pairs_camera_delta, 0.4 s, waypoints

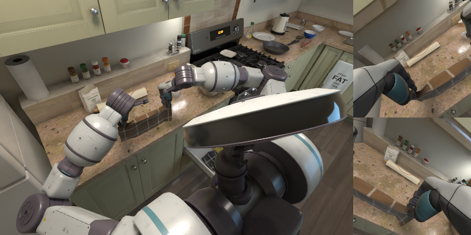R -58 -79 1025, -3 71 70, -58 -59 56, 0, tips 20 46 154, 30 62 155, 5 62 153. L -264 23 908, -6 70 71, 58 60 -55, 0, tips 19 -46 153, 30 -63 155, 4 -61 153. Base. Camera 1796, 4 -71 -71

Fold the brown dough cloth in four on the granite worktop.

R: position x=+3 y=-11 z=-14 rotation rx=-0.1 ry=+0.1 rz=-0.1 thumb thumb_x=+5 thumb_y=+38 thumb_z=-17 index index_x=-3 index_y=-25 index_z=-12 middle middle_x=+1 middle_y=-8 middle_z=-4 | L: position x=+2 y=-11 z=-14 rotation rx=-0.1 ry=+0.2 rz=-0.1 thumb thumb_x=+6 thumb_y=-35 thumb_z=-15 index index_x=-1 index_y=+23 index_z=-11 middle middle_x=+2 middle_y=+9 middle_z=-5 | base forward=+0 left=+0 turn_left=+0.0
